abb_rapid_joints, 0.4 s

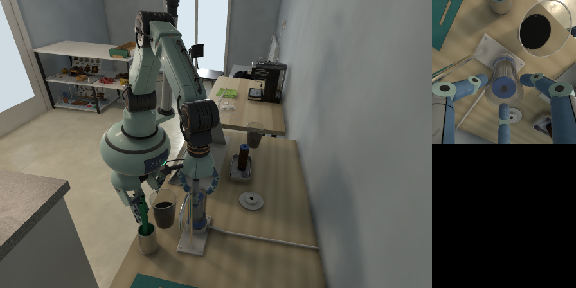R joints 23 23 88 3 60 -148, 478 -204 1008, 0 -1 -100, -55 83 -1, 57, tips 0 -37 146, 31 18 147, -31 18 146. Torso joints 254. Base. Camera 821 -604 1523, -49 68 -54, 79 61 5
MoveAbsJ [22.8,23.4,88.0,3.2,60.3,-147.8], vmax, fine, tool0;
g_MoveTo 56.8;
Set_thumb [0.0,-36.6,146.2];
Set_index [31.3,18.2,146.5];
Set_middle [-31.5,18.2,146.4];
Set_torso [254.5];
Set_base [0.0,0.0,0.0];

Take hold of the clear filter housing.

MoveAbsJ [22.8,23.4,88.0,3.3,60.3,-149.6], vmax, fine, tool0;
g_MoveTo 37.3;
Set_thumb [0.0,-23.6,142.3];
Set_index [14.3,8.2,140.8];
Set_middle [-14.8,8.5,140.7];
Set_base [0.1,0.0,0.0];
